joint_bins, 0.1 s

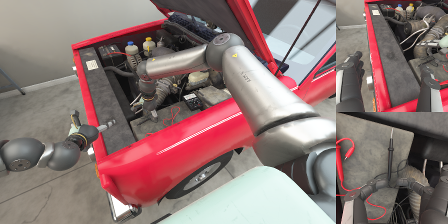R joints 98 21 -121 76 -58 9 128, 645 -156 1042, 12 4 -99, 94 32 13, 17, tips 0 -19 129, 23 103 129, 0 16 131, -23 102 129. L joints 97 44 -119 128 -24 -59 -143, 585 94 1167, 82 -23 -53, -27 -96 0, 126, tips 0 76 145, 23 -74 147, 0 -74 147, -23 -74 147. Torso joints 922. Base. Head -25 48. Camera 128 -33 1647, 60 -28 -74, -42 -91 0

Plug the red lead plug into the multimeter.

130 128 128 134 129 128 119 40 128 125 128 128 128 128 128 131 128 128 128 128 128 128 128 128 128 128 128 255 128 128 128 128 128 128 128 128 128 128 128 128 128 128 128 128 128 128
